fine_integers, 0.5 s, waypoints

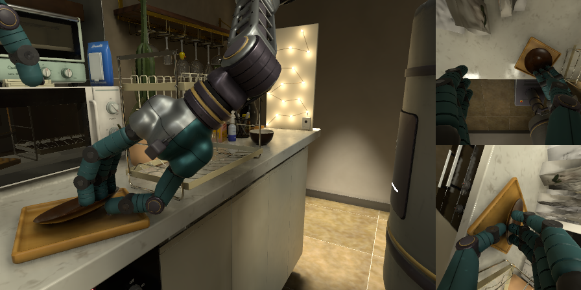R 623 192 59, 67 36 -66, 58 31 76, 3, tips 0 -20 232, 37 19 234, 0 11 233, -37 12 234. L 683 388 286, 0 0 -100, 0 -100 0, 202, tips 0 120 232, 37 -117 234, 0 -117 234, -37 -117 234. Camera 186 486 256, 53 -82 -21, -84 -54 -2
62320,19160,5896,13025,21650,9916,270,0,-2031,23172,3685,1909,23367,0,1070,23346,-3685,1197,23412,68301,38794,28589,31398,-7,-48,20170,0,11957,23179,3685,-11691,23447,0,-11692,23447,-3685,-11692,23447

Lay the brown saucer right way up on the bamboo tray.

60974,18480,6270,13587,22703,8611,3529,0,-3651,23107,3685,3019,23465,0,2821,23454,-3685,2828,23411,68313,38798,28647,31407,-6,-17,20170,0,11957,23179,3685,-11692,23446,0,-11692,23446,-3685,-11692,23446
